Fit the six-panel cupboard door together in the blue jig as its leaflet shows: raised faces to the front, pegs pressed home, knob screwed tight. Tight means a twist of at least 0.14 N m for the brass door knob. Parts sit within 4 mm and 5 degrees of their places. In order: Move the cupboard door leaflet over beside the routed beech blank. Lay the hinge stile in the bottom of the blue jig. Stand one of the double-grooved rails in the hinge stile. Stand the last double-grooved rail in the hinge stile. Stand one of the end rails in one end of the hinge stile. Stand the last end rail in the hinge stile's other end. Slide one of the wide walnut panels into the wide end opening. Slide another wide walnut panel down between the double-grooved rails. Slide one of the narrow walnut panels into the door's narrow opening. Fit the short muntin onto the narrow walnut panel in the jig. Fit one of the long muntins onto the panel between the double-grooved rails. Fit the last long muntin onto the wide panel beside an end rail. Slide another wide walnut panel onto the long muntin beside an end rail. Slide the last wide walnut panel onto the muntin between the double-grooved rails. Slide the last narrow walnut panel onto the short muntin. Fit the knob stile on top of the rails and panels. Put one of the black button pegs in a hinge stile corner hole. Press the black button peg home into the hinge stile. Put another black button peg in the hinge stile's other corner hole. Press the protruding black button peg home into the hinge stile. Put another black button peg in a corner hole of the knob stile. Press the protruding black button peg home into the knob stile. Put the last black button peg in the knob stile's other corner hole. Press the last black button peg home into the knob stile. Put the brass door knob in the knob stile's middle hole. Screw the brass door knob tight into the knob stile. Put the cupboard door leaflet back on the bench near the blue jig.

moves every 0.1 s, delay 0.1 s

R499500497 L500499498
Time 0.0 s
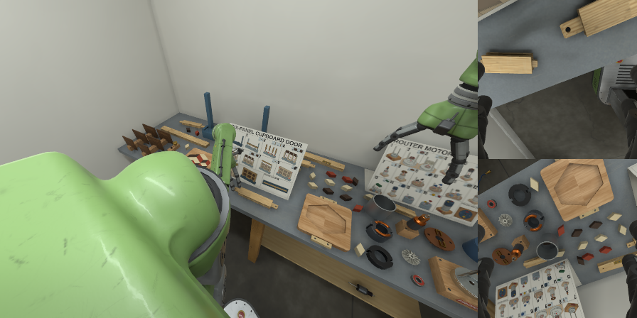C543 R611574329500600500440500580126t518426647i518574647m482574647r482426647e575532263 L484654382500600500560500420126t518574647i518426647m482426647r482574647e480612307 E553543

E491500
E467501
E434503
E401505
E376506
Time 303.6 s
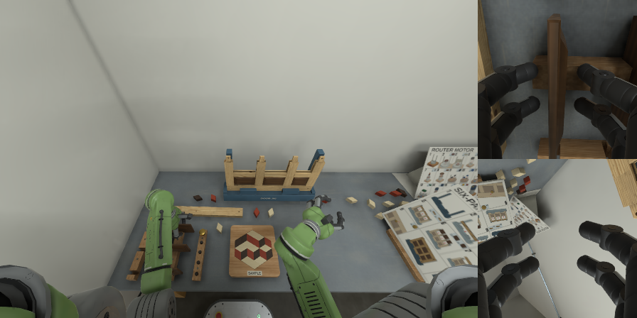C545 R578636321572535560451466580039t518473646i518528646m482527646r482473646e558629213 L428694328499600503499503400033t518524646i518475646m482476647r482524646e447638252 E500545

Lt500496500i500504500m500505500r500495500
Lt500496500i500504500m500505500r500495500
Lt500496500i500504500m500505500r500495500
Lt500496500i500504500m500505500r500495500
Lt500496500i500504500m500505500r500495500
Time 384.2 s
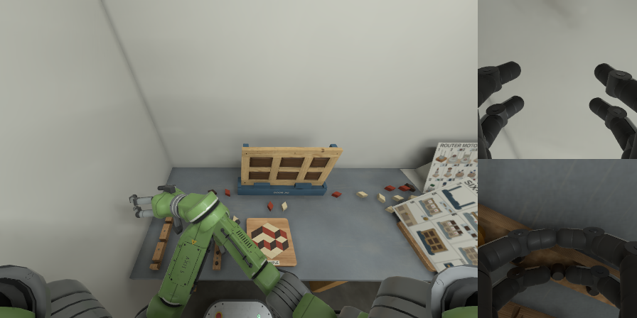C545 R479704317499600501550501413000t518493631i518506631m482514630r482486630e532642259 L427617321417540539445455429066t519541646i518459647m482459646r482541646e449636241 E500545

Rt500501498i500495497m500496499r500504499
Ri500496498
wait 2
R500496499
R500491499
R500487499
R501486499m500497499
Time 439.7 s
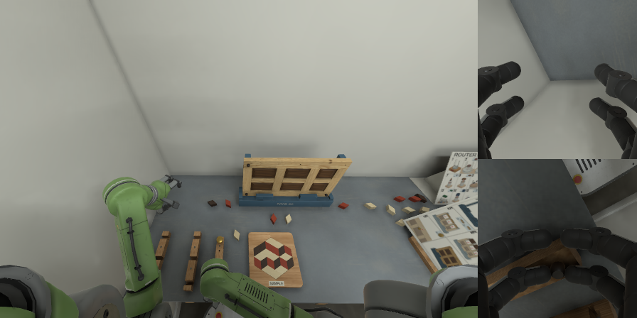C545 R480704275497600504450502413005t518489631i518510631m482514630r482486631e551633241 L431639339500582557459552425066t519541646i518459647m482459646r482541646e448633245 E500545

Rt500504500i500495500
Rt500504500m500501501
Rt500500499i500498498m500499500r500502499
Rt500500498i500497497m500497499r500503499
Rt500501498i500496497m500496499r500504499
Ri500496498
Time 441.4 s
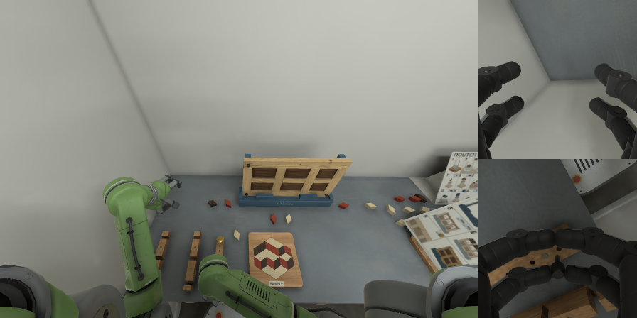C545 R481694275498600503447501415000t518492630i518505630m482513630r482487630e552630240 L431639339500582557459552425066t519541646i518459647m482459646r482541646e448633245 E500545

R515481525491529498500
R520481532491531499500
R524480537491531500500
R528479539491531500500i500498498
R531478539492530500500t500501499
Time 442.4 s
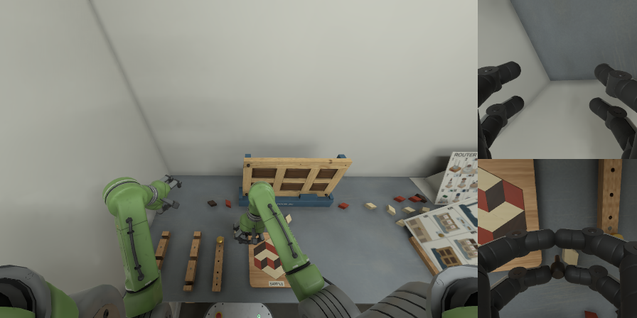C545 R508673311483596480402484508000t518492630i518505630m482513630r482487630e545617250 L431639339500582557459552425066t519541646i518459647m482459646r482541646e448633244 E500545

R539480534497524504500
R540480532498524505500
R541480530499524505500
R542480529500524506500
R542480528501524507500
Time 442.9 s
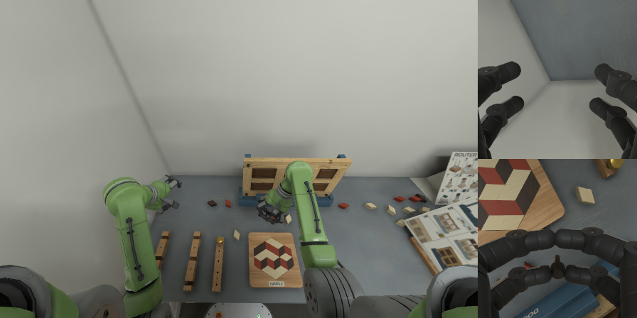C545 R528662329466593486417477550000t518492630i518505630m482513630r482487630e548613260 L431639339500582557459552425066t519541646i518459647m482459646r482541646e448633244 E500545

R543481526501523507500
R544481525502523508500
R545481524504524508500
R546480522505524509500
R545481520506524509500
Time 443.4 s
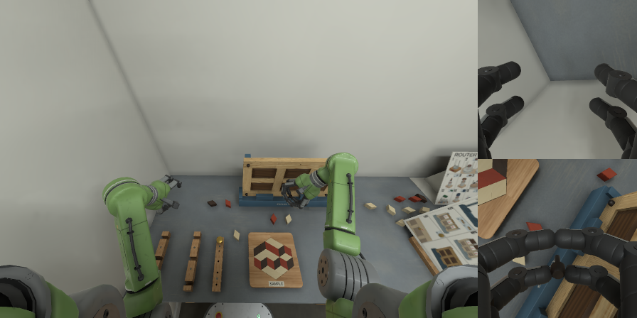C545 R551652344450586508451464579000t518492630i518505630m482513630r482487630e556610267 L431639339500582557459552425066t519541646i518459647m482459646r482541646e448633244 E500545

R546481518508524510500
R547481517509525510500
R548481515511525511500
R547483514513525511500
R546483512515526512500
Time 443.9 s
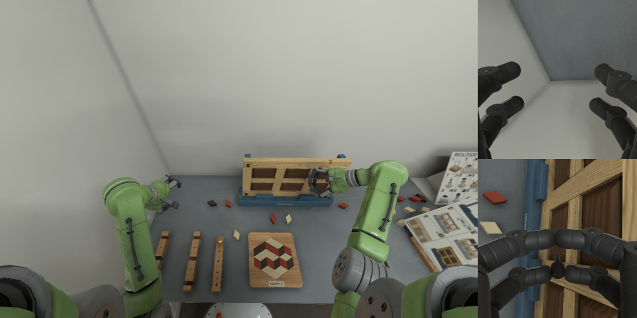C545 R576642355445571544497446584000t518492630i518505630m482513630r482487630e565610266 L431639339500582557459552425066t519541646i518459647m482459646r482541646e448633244 E500545

R543484509516526512500
R540486507518526511500
R536487506519525511500
R531489505520525511500
R527491504520524510500 L499500499
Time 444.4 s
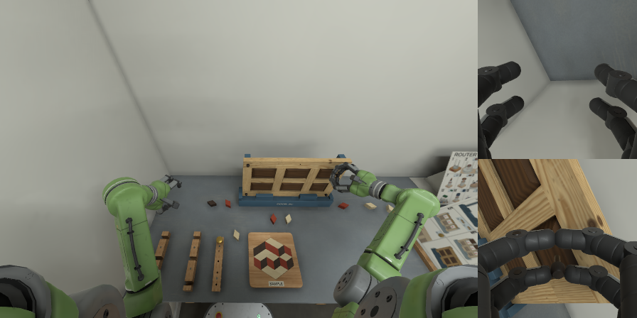C545 R599633361462541583545429555000t518492630i518505630m482513630r482487630e566617259 L431639339500582557459552425066t519541646i518459647m482459646r482541646e448633244 E500545

R522494503521524510500
R517495503522523509500
R510498502519520508500
R504499502515516506500
R500500501509509503500
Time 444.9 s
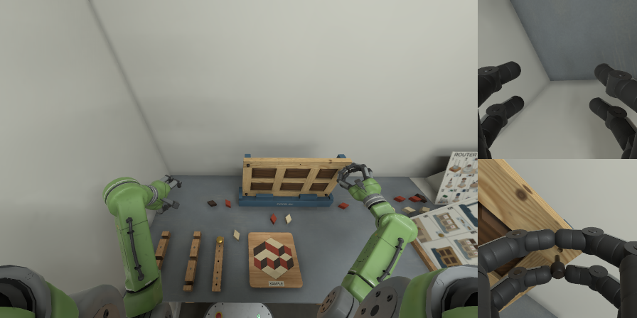C545 R610629364495505600570429507000t518492630i518505630m482513630r482487630e557626250 L431639339500582557459552425066t519541646i518459647m482459646r482541646e448633244 E500545

hold
hold
hold
hold
hold
R498499498
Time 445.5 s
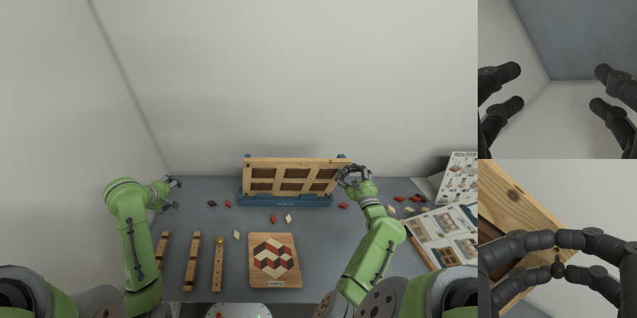C545 R610629364500500600571430500000t518492630i518505630m482513630r482487630e555628248 L431639339500582557459552425066t519541646i518459647m482459646r482541646e448633244 E500545

hold
hold
hold
R499498501500501500500
R498498504500502500500
R498499505499502500500
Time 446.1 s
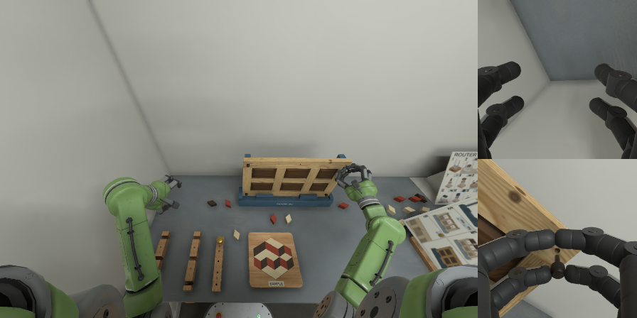C545 R610629365501500600571430499000t518492630i518505630m482513630r482487630e554628248 L431639339500582557459552425066t519541646i518459647m482459646r482541646e448633244 E500545

R499499504499502500500
R499499502
hold
hold
hold
hold
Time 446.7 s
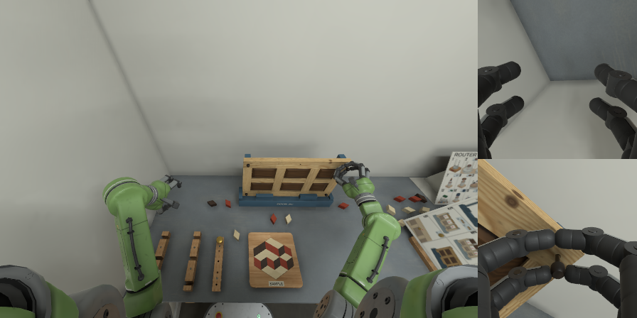C545 R610629367503501600571430498000t518492630i518505630m482513630r482487630e554628248 L431639339500582557459552425066t519541646i518459647m482459646r482541646e448633244 E500545

hold
R500499498i500497499
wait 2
R500499499
hold
R500500500
R500500501
R500500502
R500500502
R500499501
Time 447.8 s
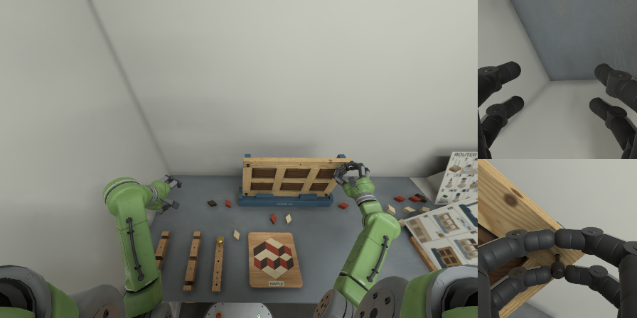C545 R610629367503501600571430498000t518492630i518505630m482513630r482487630e555628249 L431639339500582557459552425066t519541646i518459647m482459646r482541646e448633244 E500545

hold
hold
hold
R499499500
R499499501
Ri500498499
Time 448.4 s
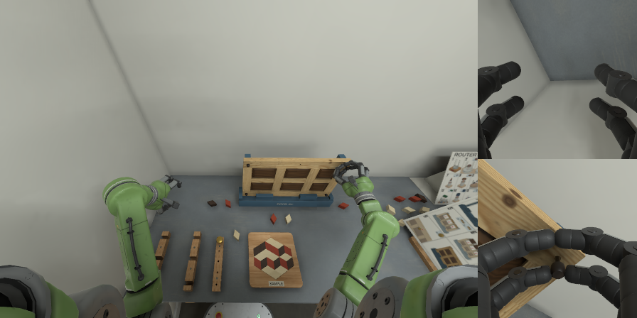C545 R610629368503501600571430498000t518492630i518505630m482513630r482487630e555628249 L431639339500582557459552425066t519541646i518459647m482459646r482541646e448633244 E500545

hold
hold
Rt500500499i500499499r500502499
Rt500496500i500505500m500500499r500499500
Rt500491500i500512500m500504500r500496500
Rt500490500i500513500m500505500r500495500
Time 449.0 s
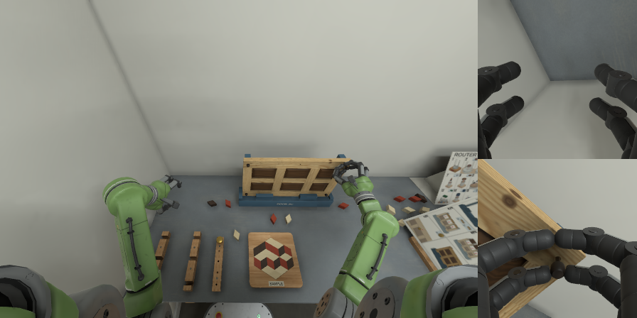C545 R610629369503501600571430498001t518490630i518507630m482514630r482486630e555628250 L431639339500582557459552425066t519541646i518459647m482459646r482541646e448633244 E500545

Rt500493500
hold
Rt500500501i500501500
hold
R499499495
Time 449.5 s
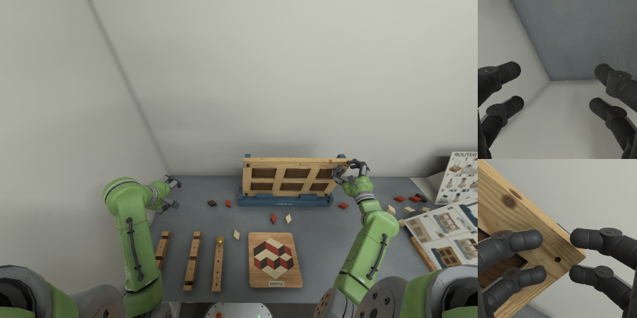C545 R610629369503501600571430498021t518481631i518518630m482518630r482482630e555628250 L431639339500582557459552425066t519541646i518459647m482459646r482541646e448633244 E500545

R499499489
R499499487
R500499492
hold
hold
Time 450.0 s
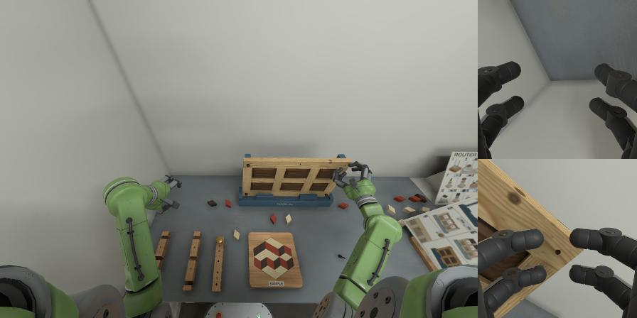C545 R610629365503501600571429498020t518482631i518518630m482518630r482482630e554628248 L431639339500582557459552425066t519541646i518459647m482459646r482541646e448633244 E500545

hold
hold
hold
hold
hold
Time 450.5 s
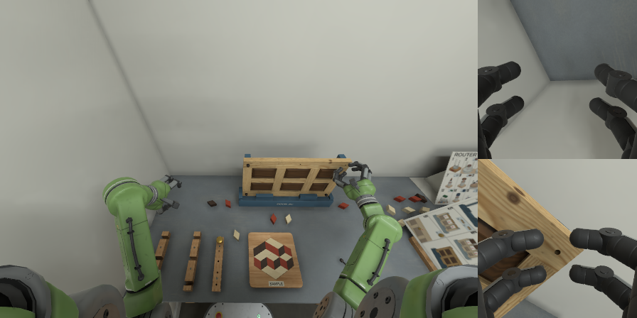C545 R610629365503501600571430498020t518482631i518518630m482518630r482482630e554628248 L431639339500582557459552425066t519541646i518459647m482459646r482541646e448633244 E500545

R499498484498496500500
R498497469494492501500
R498497459491488501500
R498497453489486501500
R499499450488485502500
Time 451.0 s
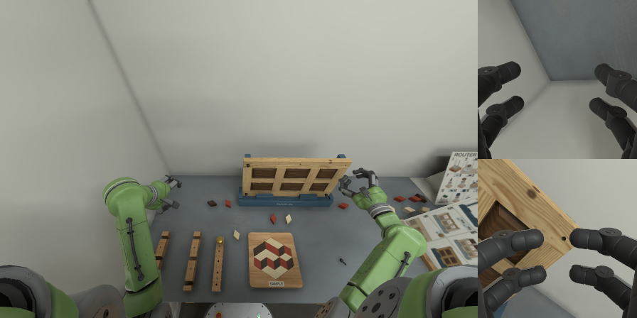C545 R609629352491510599571431514020t518482631i518518630m482518630r482482630e552626245 L431639339500582557459552425066t519541646i518459647m482459646r482541646e448633244 E500545

R499503449486485502500e509493501
R500508449484486501500e511498501
R501513449482488501500e513497501
R502519450480490501500e513497501
R502524453479491500500e512496501
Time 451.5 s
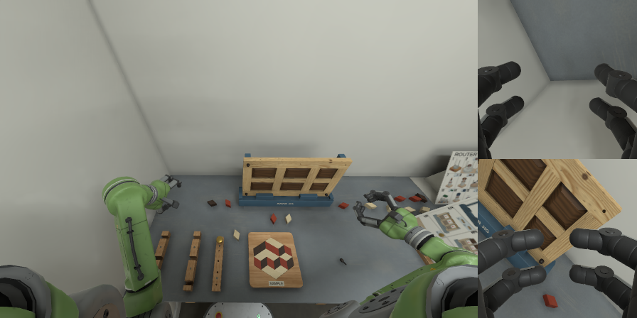C545 R608633326469535588566441547020t518482631i518518630m482518630r482482630e555623245 L431639339500582557459552425066t519541646i518459647m482459646r482541646e448633245 E500545

R502531457478494499500e509499500
R503536462477497498500e505500500
R503541469476499497500
R502545475476501497500
R500549481475504496500
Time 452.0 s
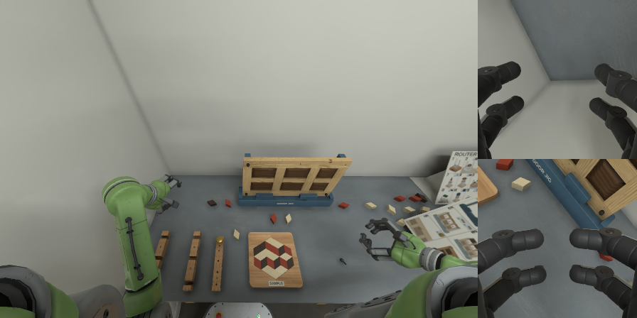C545 R610652306465567565561463570020t518482631i518518630m482518630r482482630e558623245 L431638339500582557459552425066t519541646i518459647m482459646r482541646e448633245 E500545

R500550486475506494500
R499550492475508492500
R497551497475510491500
R495550503474512490500
R494548507474513489500
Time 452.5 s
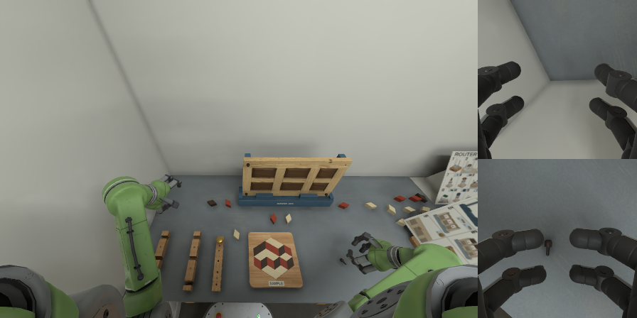C545 R609680300481593532568489572020t518482631i518518630m482518630r482482630e554630245 L431638339500582557459552425066t519541646i518459647m482459646r482541646e448633245 E500545

R494538508478512490500
R495526507483510491500
R497513504490506494500
hold
hold
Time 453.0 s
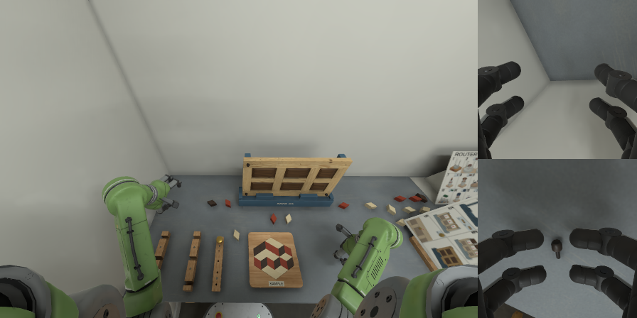C545 R608696302498600503579500562020t518482631i518518630m482518630r482482630e553634247 L431638339500582557459552425066t519541646i518459647m482459646r482541646e448633244 E500545

hold
R499504499504499503500
R499510499507497506500
R499514498509496508500
R499516498511495508500
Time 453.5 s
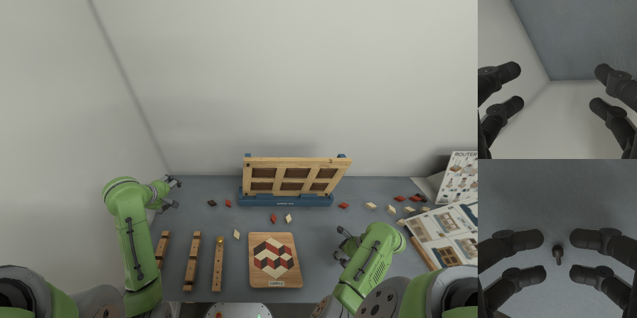C545 R607698302492599509577500564020t518482631i518518630m482518630r482482630e554635247 L431638339500582557459552425066t519541646i518459647m482459646r482541646e448633245 E500545

R499517498509496507500
R499516499506498505500
R499514499503499502500
R499512499
R499507500
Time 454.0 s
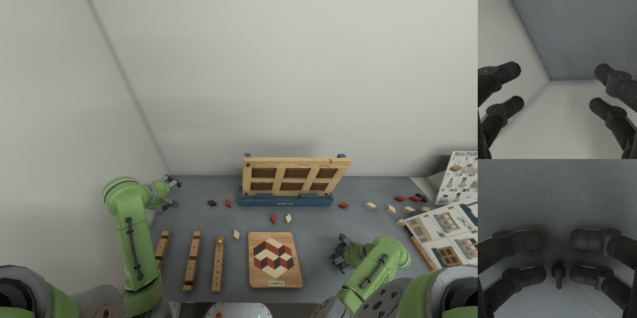C545 R607707302482596520574500567020t518482631i518518630m482518630r482482630e555637247 L431638339500582557459552425066t519541646i518459647m482459646r482541646e448633245 E500545

hold
R499501499m500500501r500500501
hold
Rt500503499i500498500m500498501r500502501
Rt500505500i500496501m500496501r500504501
Rt500505500i500496501m500496501
Rt500504500i500495500m500496501r500504501
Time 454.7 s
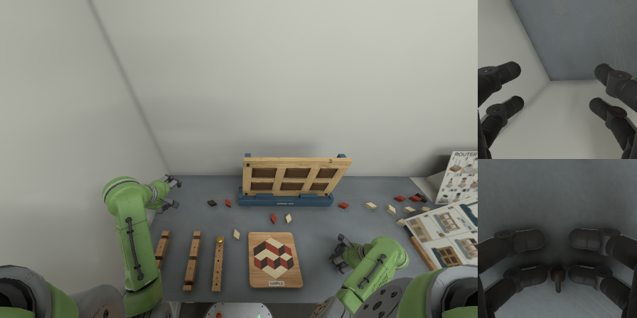C545 R607708303482596520574500567016t518484631i518516630m482516630r482484630e555638247 L431638339500582557459552425066t519541646i518459647m482459646r482541646e448633245 E500545

Rt500503500i500495500m500496501r500504501
Rt500503500i500495500m500500501r500500501
Rt500503500i500495500m500501500r500499500
Rt500504500i500495500
Rt500504500i500495500
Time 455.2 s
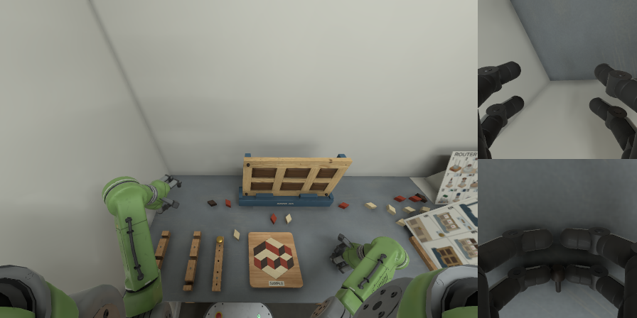C545 R607708303483596520574499567004t518490631i518509631m482514630r482486630e555638247 L431638339500582557459552425066t519541646i518459647m482459646r482541646e448633245 E500545

Rt500504500i500496500
Rt500499499i500499499
Rt500500498i500497497m500497499r500502499
hold
Rt500503499i500496498m500496499r500504499
Rt500502500i500497499m500498500r500503500
Rm500498500
Rt500501499
R500500499
R500496499
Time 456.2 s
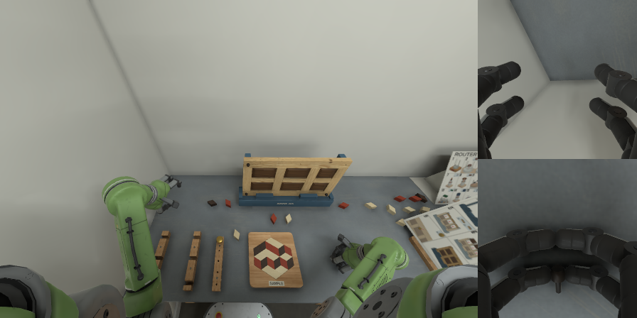C545 R607708303482596520574500567000t518492630i518505630m482513630r482487630e555638247 L431638339500582557459552425066t519541646i518459647m482459646r482541646e448633245 E500545

R500492499
R500489500
R499487499
R500482499r500502499
R499479499500498500500
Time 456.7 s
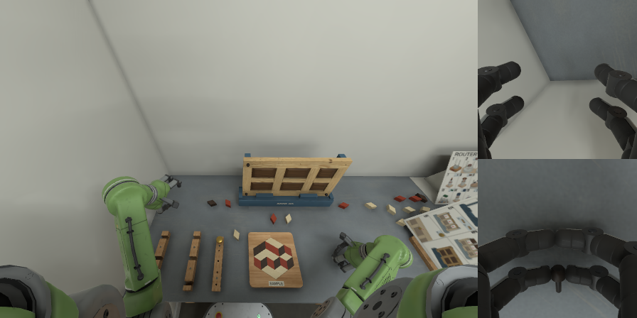C545 R607703302482596520574500567000t518492630i518505630m482514630r482487630e554636246 L431638339500582557459552425066t519541646i518459647m482459646r482541646e448633245 E500545

R499478502500489497500
R500478506500479494500
R499478510499473493500
R499477514499471492500
R500475517499470492500
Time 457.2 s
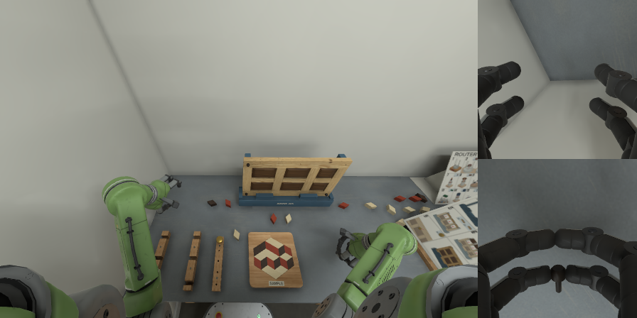C545 R606691306486598514549495587000t518492630i518505630m482514630r482487630e555634248 L431638339500582557459552425066t519541646i518459647m482459646r482541646e448633245 E500545

R500473520499469492500
R499472522498470493500
R500470524498470493500
R501468526498470493500
R502467528498469493500
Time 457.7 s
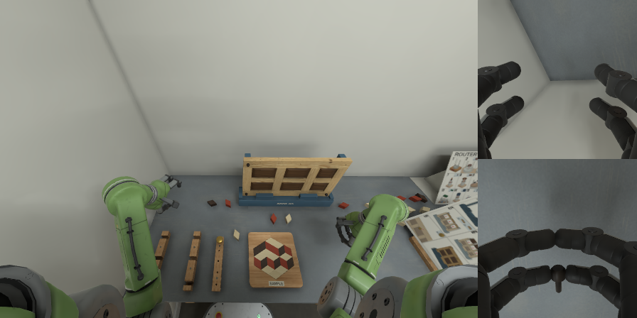C545 R607677317495600506494494600000t518492630i518505630m482514630r482487630e560630255 L431638339500582557459552425066t519541646i518459647m482459646r482541646e448633245 E500545

R502465529497469493500
R502463530497470494500
R503463531496470494500
R504462532496470494500e509472530 Le500501500
R504462533496470494500e507466529 Le500502501
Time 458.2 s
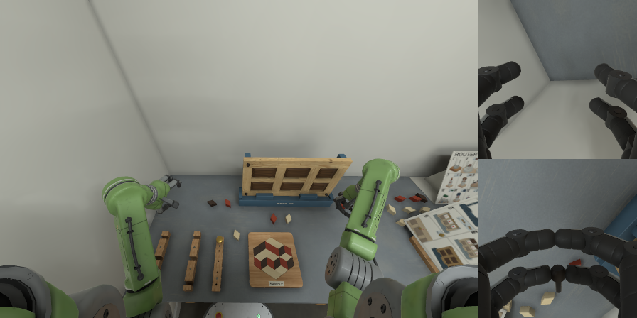C545 R609658333505600499441504581000t518492630i518505630m482514630r482487630e566621270 L431638339500582557459552425066t519541646i518459647m482459646r482541646e448633244 E500545

R504461533496470494500
R504463532496470493500
R504465530495470493500
R504469528494470494500
R504475523494471494500
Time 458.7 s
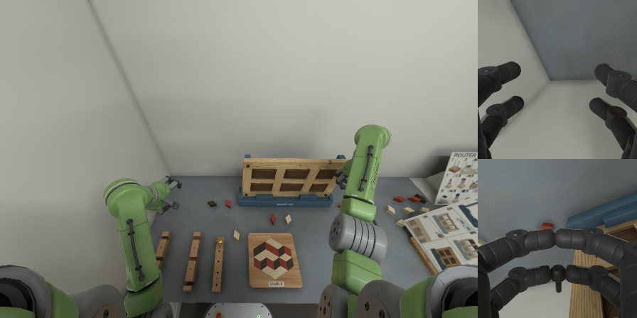C545 R612640351518598496408518536000t518492630i518505630m482514630r482487630e570608287 L431640339500582557459552425066t519541646i518459647m482459646r482541646e448635244 E500545

R504485516496475494500
R502493508497480496500
R500498503498489497500
hold
hold
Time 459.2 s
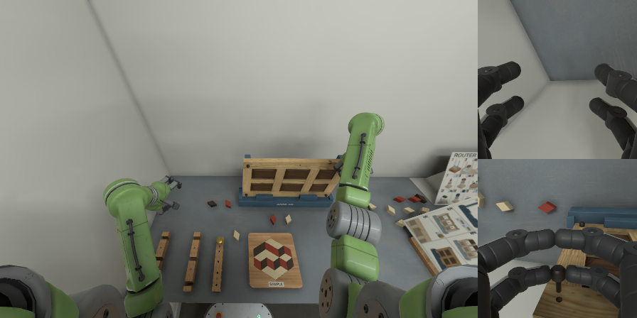C545 R613635357526597496403526501000t518492630i518505630m482514630r482487630e570606294 L431640339500582557459552425066t519541646i518459647m482459646r482541646e448635244 E500545

R500499498500500500500
hold
hold
R499499501
R499498503
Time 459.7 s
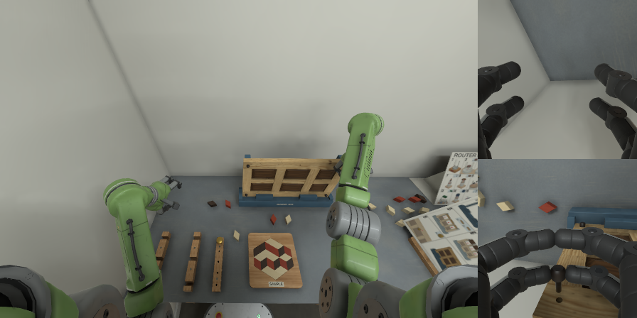C545 R613635357526596496403526500000t518492630i518505630m482514630r482487630e570606294 L431640339500582557459552425066t519541646i518459647m482459646r482541646e448635244 E500545

R499498505
R499498504e501493503
R499498502
hold
hold
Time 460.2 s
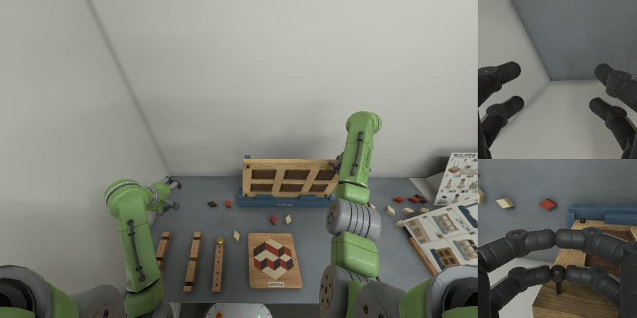C545 R613636360526596496403526500000t518492630i518505630m482514630r482487630e570604296 L431641339500582557459552425066t519541646i518459647m482459646r482541646e448635244 E500545

hold
R499500499i500498499
R500501500
R500501501e500496500
R500501501e500494500
R499500501501500501500e500498502
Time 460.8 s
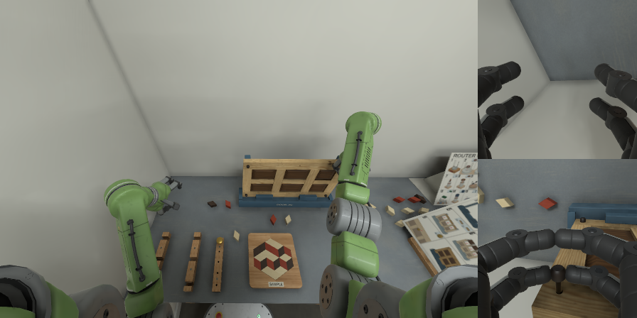C545 R613636360526597496403526501000t518492630i518505630m482514630r482487630e570604296 L431641339500582557459552425066t519541646i518459647m482459646r482541646e448635244 E500545

R499499501e501500503
Re500499503
R499499499
hold
hold
R499499500
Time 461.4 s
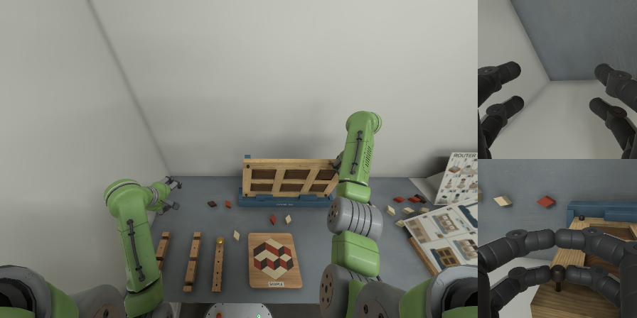C545 R613636361525597497403525501000t518492630i518505630m482514630r482487630e570603296 L431640339500582557459552425066t519541646i518459647m482459646r482541646e448635244 E500545

R499499501
hold
hold
hold
R500499500
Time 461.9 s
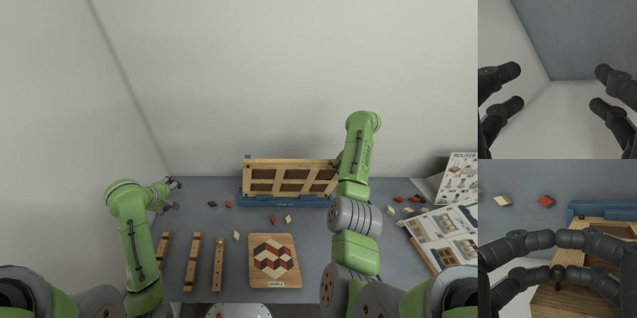C545 R613636362525597497403525501000t518492630i518505630m482514630r482487630e570603297 L431640339500582557459552425066t519541646i518459647m482459646r482541646e448635244 E500545

hold
R499499500
hold
hold
hold
